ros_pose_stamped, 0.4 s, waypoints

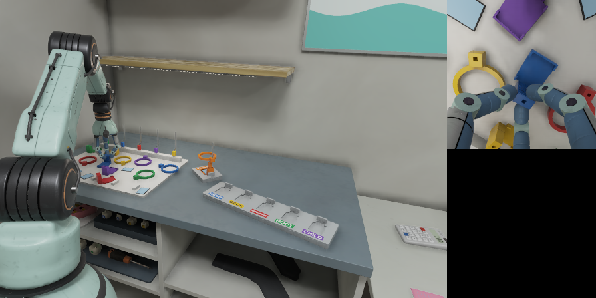R 495 299 45, 0 -1 -100, -24 97 0, 14, tips 0 -15 147, 13 8 148, -13 8 148. Base. Camera -365 -470 487, 89 28 -35, 31 -95 4
pose: {position: {x: 0.4951, y: 0.2989, z: 0.0449}, orientation: {x: 0.121, y: -0.993, z: 0.002, w: 0.002}}
gripper: {position: 0.0141}
thumb: {thumb_x: 0.0000, thumb_y: -0.0150, thumb_z: 0.1475}
index: {index_x: 0.0130, index_y: 0.0076, index_z: 0.1480}
middle: {middle_x: -0.0130, middle_y: 0.0076, middle_z: 0.1480}
base: {forward: 0.0000, left: 0.0000, turn_left: 0.000}

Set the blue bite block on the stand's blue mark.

pose: {position: {x: 0.4950, y: 0.2985, z: 0.0498}, orientation: {x: 0.117, y: -0.993, z: 0.002, w: 0.002}}
gripper: {position: 0.0005}
thumb: {thumb_x: 0.0000, thumb_y: -0.0058, thumb_z: 0.1425}
index: {index_x: 0.0005, index_y: 0.0010, index_z: 0.1400}
middle: {middle_x: -0.0005, middle_y: 0.0010, middle_z: 0.1400}
base: {forward: 0.0005, left: 0.0000, turn_left: 0.000}
